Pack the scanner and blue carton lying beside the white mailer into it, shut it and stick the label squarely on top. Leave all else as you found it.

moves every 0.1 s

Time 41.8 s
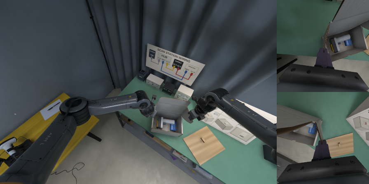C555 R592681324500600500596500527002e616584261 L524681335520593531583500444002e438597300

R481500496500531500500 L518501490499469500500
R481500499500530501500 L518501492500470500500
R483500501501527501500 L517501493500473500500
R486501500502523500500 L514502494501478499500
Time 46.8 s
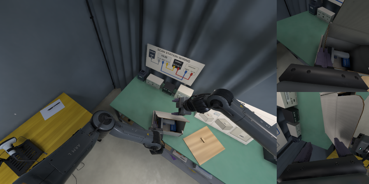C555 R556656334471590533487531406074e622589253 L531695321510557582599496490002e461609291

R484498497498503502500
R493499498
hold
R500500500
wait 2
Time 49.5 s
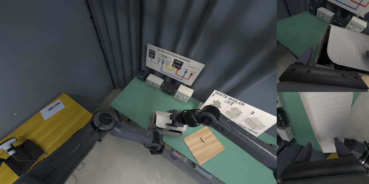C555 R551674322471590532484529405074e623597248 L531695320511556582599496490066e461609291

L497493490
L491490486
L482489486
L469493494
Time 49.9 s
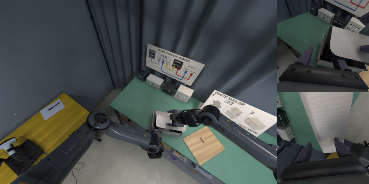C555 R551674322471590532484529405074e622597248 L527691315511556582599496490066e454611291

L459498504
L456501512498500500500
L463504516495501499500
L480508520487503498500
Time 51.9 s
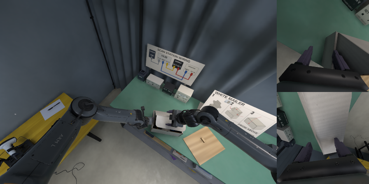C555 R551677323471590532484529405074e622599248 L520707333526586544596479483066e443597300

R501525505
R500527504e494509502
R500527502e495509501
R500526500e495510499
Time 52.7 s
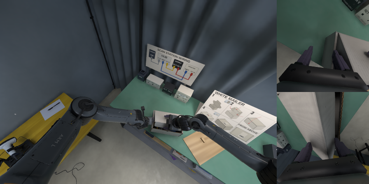C554 R551698323471590531484527405075e617607248 L520707333526586544596479483066e443597300

R498509490490500502500 L498503500
R498506489487500502500 L498501500
R498508489488500502500 L497496500
R499510492490500502500 L497490499
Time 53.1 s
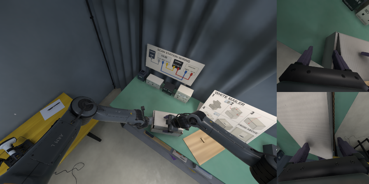C554 R550701319468593517484513402094e613608252 L519706333525586544597480484066e443596300

R499512494493500501500 L494482498
R499514496496500500500 L490478496
R500512497497500500500 L487479495
R500507497 L488482496500500500500
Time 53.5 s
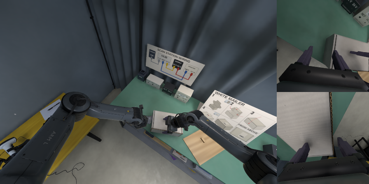C554 R550706318467594511484506402094e610609254 L515697332524586545597481484066e437590302

R500504498 L493489497
L497496498
L499499499
hold
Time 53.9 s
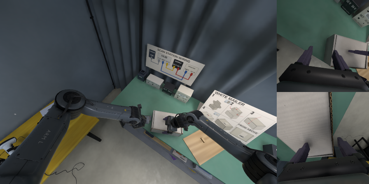C554 R550706318467594511484506402094e610609254 L513694331525586545597481484066e434588303

hold
hold
R500498498 L499494500500500500460
R501492498499500500460 L499488500500500500460
R502482500500500500460 L500482500500500500460
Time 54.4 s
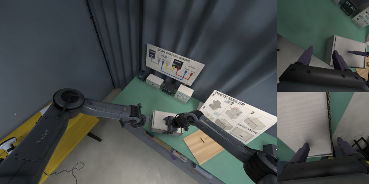C555 R550705317468594511484505401094e611609254 L513691331525586545597481484065e433586303

R504473500500500500460 L501479500e498485503
R510468499501500500500 L501481500500500500460
R517467499502500500500 L500487500500500500464
R527475498506500500500 L500493499
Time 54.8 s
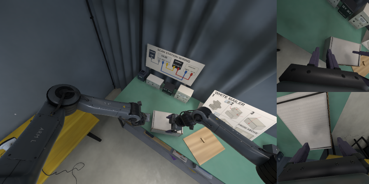C554 R555692317468594513483507402087e618603251 L513683331525586545597481483022e432581304

R535484498510500500460
R541495498515500499471e529488462
R543502501519500498500
R542506502522500498500
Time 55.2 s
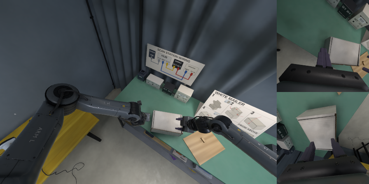C554 R572688317469589533484529406054e630598235 L513682331525586545597481484000e432581304

R540507505524500497500
R537508506525501495500
R534507507527502494500
R532508509528503494500
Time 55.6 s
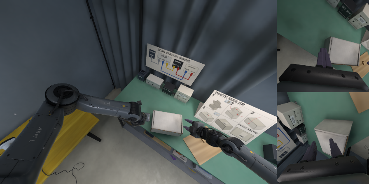C555 R589691320475573564486563423044e635598219 L513682331525586545597481483000e432581304

R531511511528503493500
R529516514526503493500
R527522515522503493500
R522524514517503495500
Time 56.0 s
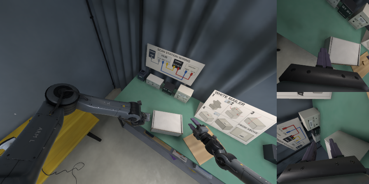C555 R602697326484546587491587452044e630609217 L513682331525586545597481484000e432581304

R518524513512502497500
R512520510507501498500
R507514506
R503507503
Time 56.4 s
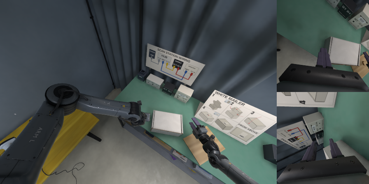C555 R608705330486535592493593463044e622620221 L513682331525586545597481484000e432581304

hold
hold
B500499500
B499495499
B498489496
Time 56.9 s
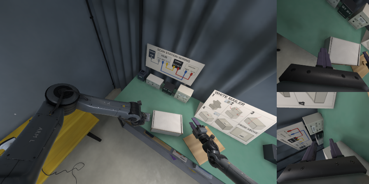C554 R608706330486536592492593463044e622621221 L513682331525586545597481483000e432581304

B496480493
R502500499 B494472491
B493464489
B492458487
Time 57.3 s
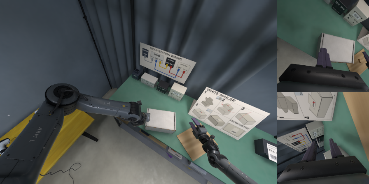C556 R607709315488536593492593463044e619624205 L513686318526586544596481481000e431584293

B490452485
B489446484
B488441482
B487438481
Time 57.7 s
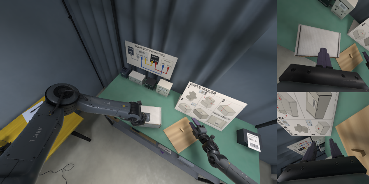C556 R615707324488536593492593463044e627621214 L521683326526586545596481482000e439582301

B486436480
B486434479
B486433479
B486434479
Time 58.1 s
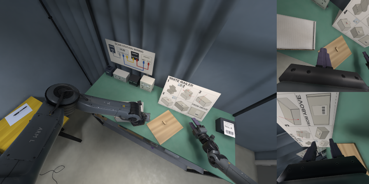C556 R613707319488536593492593463044e624622209 L518684321526586544596481482000e436582296

B486435480
B487437481
B488440481
B488445482
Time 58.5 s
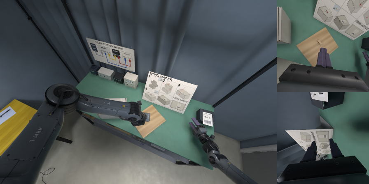C556 R611708321488536593492593463044e622622211 L516684323526586544596481482000e434583298

B489450484
B490456487
B492462489
B494469490
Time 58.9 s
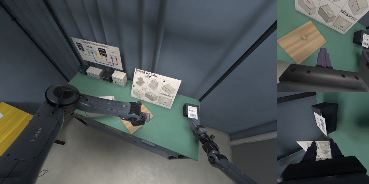C556 R609708320489536593492593463044e620623210 L515685323526586544596481481000e433583298

B496477492
B497485495
B498493498
hold
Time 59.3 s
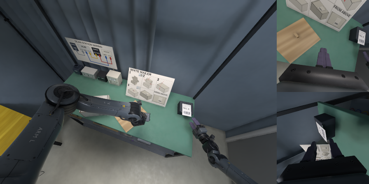C556 R610707323488536593492593463044e621622214 L515684325525586545596481482000e433582300

hold
hold
hold
R500501502
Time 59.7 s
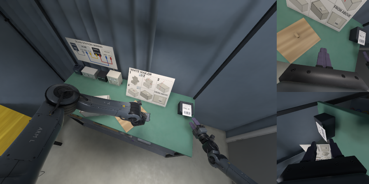C555 R610707323488536593492593463044e621622214 L515684325525586545596481482000e433582300

R499502506500501500500
R497504512
R497506516500502500500
R497507518
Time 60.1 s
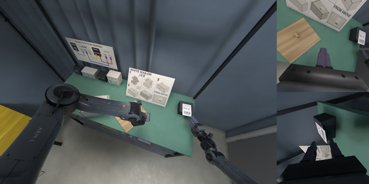C556 R609709328489536593491593464044e618624217 L515684325525586545596481482000e433582300

R497508519500502499500
R498507518
R498506516
R499504512
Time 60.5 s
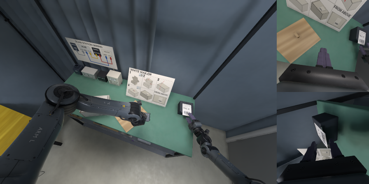C555 R608712336491536593491593464044e611628224 L515684325525586545596481482000e433582300

R499503509
R499503506
R500502504
hold
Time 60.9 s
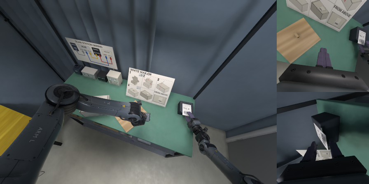C555 R607713339491536593491593464044e608630226 L515684325525586545596481482000e433582300

hold
R500500500500500500460
R500500500500500500460
R500500500500500500460
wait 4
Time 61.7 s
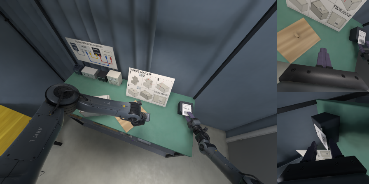C555 R607713339491536593491593464041e608630226 L515684325525586545596481482000e433582300

R500500500500500500460
hold
hold
hold
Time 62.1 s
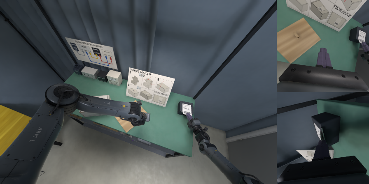C555 R607713339491535593491593464000e608630226 L515684326525586545596481482000e433582300

hold
hold
hold
R499501500
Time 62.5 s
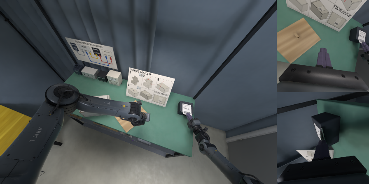C555 R607713339491535593491593464000e608630226 L515684326525586545596481482000e433582300

hold
hold
R499497500 L501500502500503501500
R499492499 L503499505501506502500
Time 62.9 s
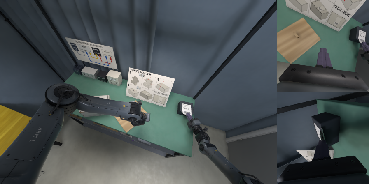C555 R607713339491535593491593464000e608630226 L515684326526586544596481480000e433582300

R499484498 L507499511501511503500
R501477497 L510499516502516504500
R502468496 L513497520503521504500
R501462493 L515497522503525505500
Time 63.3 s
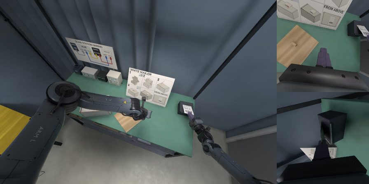C555 R607703338491536593491593464000e618623221 L519683332531586540590488458000e436579301

R501461493 L516497524503526505500
R501463495e522474489 L515498524504525504500
R500470498e516478493 L513498522504522503500e509502499
R499478501 L511498517504518503500e508505499
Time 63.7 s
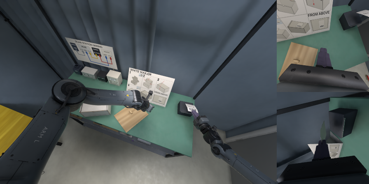C555 R608687335491536593492593464000e628612216 L526682343539587532568496427000e442577301

R499487501 L506499511503513502500e504502499
R500494501 L504499506502508501500e503504500
L502499503
L500500501500501500500
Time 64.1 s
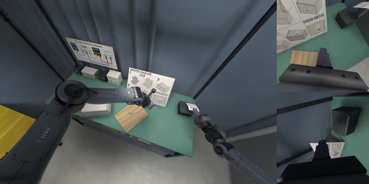C555 R607683336491536593491593464000e629610215 L528681346541587529558500418000e443578300

hold
hold
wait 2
B500502500
B500508500
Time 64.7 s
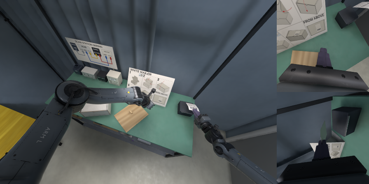C556 R607683336491536593492593464000e629610215 L528681346541587529557500418000e443578300

B501516500
L498500500 B501525500
B501533500
B502540500
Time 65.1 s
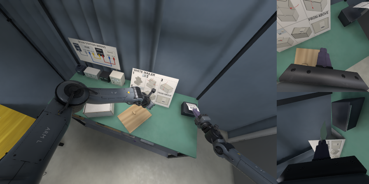C556 R604685337489536593492593464000e627612217 L524684346541587529559500419000e440580299

B502546500
B502551500
B502557500
B503561500
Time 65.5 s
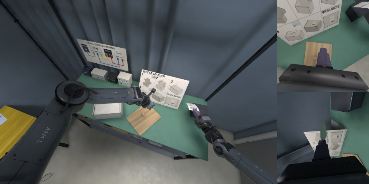C557 R603686331491536593492593464000e625613211 L524685342541587529557500418000e439581296

B503565500
B503567500
R500500500 B502568499
B502568499
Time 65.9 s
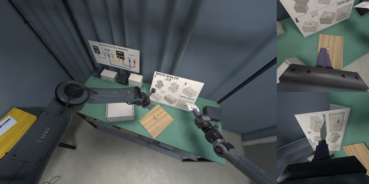C556 R602683333492536593491593464000e623610212 L523681344541587528556500417000e438578299

B503567500
B503566500
B503564500
B502560500
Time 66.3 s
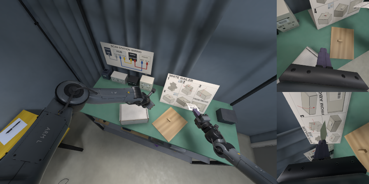C557 R602685333491536593491593464000e624612212 L523683343541587529557500418000e438580297

B502555500
B502550500
B502544500
B502537500
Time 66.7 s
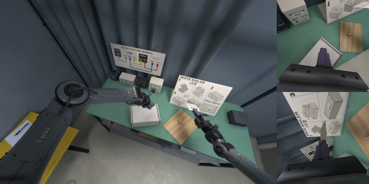C556 R609686334490536593492593464000e633612213 L530684343541587529558500419000e446581296

B501530500
B501522500
B500514500
hold
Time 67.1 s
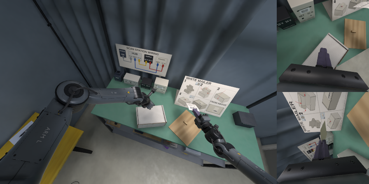C556 R602685329491536593491593464000e624612208 L522684339541587529557500418000e438580294

hold
hold
hold
hold
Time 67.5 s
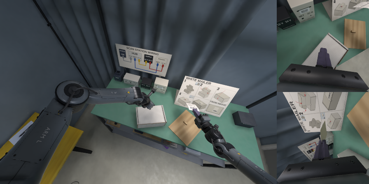C556 R603685329491536593491593464000e624612208 L523684339541587529557500418000e438580293

hold
hold
R495500500
R487499499
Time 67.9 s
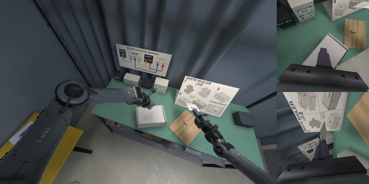C556 R602685329491536593491593464000e624612208 L523684339541587529557500418000e438580293

R476498499
R466498498500499500500
R456498497500498500500
R450498495500496500500
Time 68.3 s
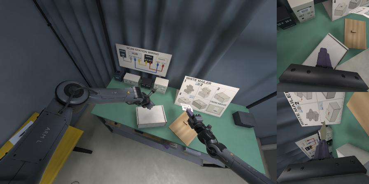C556 R587685328490536593492593463000e622615209 L523684339541587529557500418000e438580293

R447498494500493500500
R446498493500491500500e493506510
R446499494500489500500
R447498495500489500500
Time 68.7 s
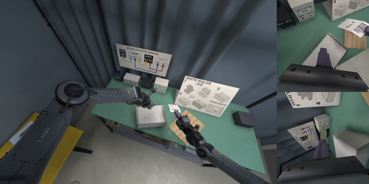C556 R563684325478536591497593463000e619618212 L523684339541587529557500418000e438580294

R447499495500490500500
R447500496500491500500
R447504497500492501500
R449508497500493501500
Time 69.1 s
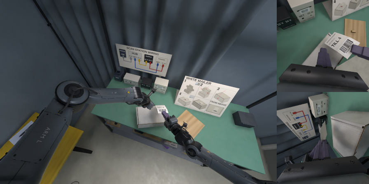C556 R540684323465535587502593463000e613623217 L523684339541587529557500418000e438580294

R457512497500495500500e480514514
R467513498
R480511499500499500500
R489509499
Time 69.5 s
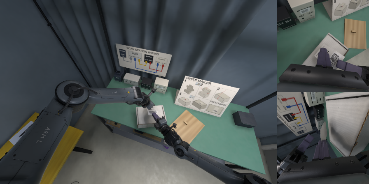C556 R524689322461535585504593463000e605629222 L523684339541587529557500418000e438580293

R497505500
hold
R500500500
hold
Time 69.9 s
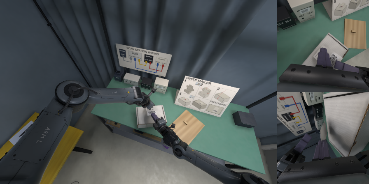C556 R523691322461535585504593463000e603630222 L523684339541587529557500418000e438580294

hold
hold
R501500500
R502499500
hold
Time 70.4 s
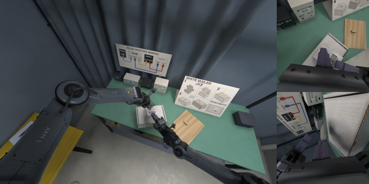C556 R524690322461536585504593463000e604630222 L523684339541587529557500418000e438580294

hold
hold
R500503500 L500503500
R500507500 L501507500
R500513498500501500500 L501514500
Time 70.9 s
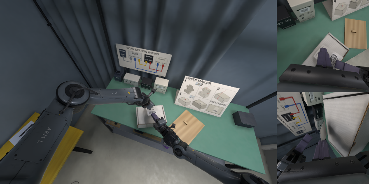C556 R524692322461535585504593463000e603630222 L523685339541587529557500418000e439581293

R500518496 L501518501
R500520494 L501522501
R500519493 L502523501
R501519493 L502524500e505524494
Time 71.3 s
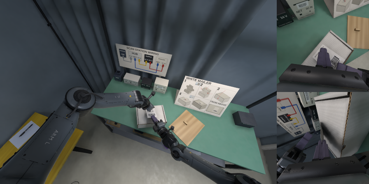C556 R524700320462535585503593463000e600634221 L524695340541587528557500418000e442588292

R500516494 L501525500e504525493
R500512496 L500524500
R501508497 L501519500
R501504498 L500515501
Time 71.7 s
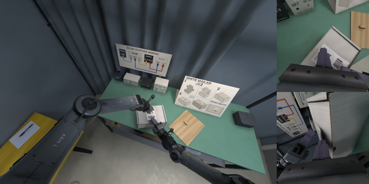C556 R524706318462535585503593463000e597636220 L524705340541587528557500418000e445598289

L500512501
R500500500 L501508500
R500500500500500500512 L500505499
L500506499
